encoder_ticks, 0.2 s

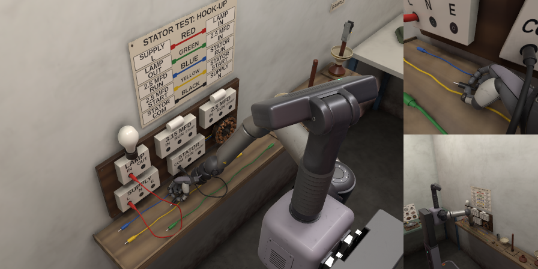R joints 96 26 32 86 109 -11 -124, 536 -25 4, -14 62 -77, 99 8 -12, 2, tips 15 29 90, 17 50 91, 5 36 61, -9 34 55. Torso joints 823. Base. Camera -167 515 1181, 52 -50 -70, -70 -71 -1
3137,2341,2411,3025,3288,1922,640,2,15,29,90,17,50,91,5,36,61,-9,34,55,823,0,0,2048

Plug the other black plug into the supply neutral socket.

3158,2300,2353,3034,3422,1855,581,8,14,25,91,14,54,92,5,36,62,-9,35,55,823,0,0,2048
